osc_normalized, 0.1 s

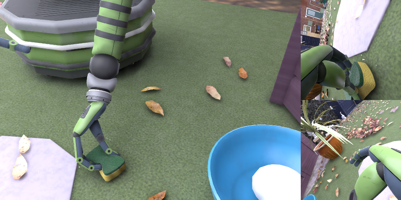R 656 -154 306, 53 74 -41, 79 -61 -8, 118, tips 15 -28 141, 23 110 144, 6 110 144. L 712 14 27, 54 28 -80, -45 89 0, 42, tips 14 -7 146, 24 -65 145, 6 -64 145. Camera 1163 49 559, -77 16 -61, 22 97 -3

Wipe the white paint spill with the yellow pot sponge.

[0.000, 0.000, 0.000, 0.000, 0.000, 0.000, -1.00, 0.000, 0.000, 0.000, 0.000, 0.000, 0.000, 0.000, 0.000, 0.000, -0.019, 0.035, 0.009, -0.010, 0.000, -0.001, 0.55, 0.000, 0.000, 0.000, 0.000, 0.000, 0.000, 0.000, 0.000, 0.000]
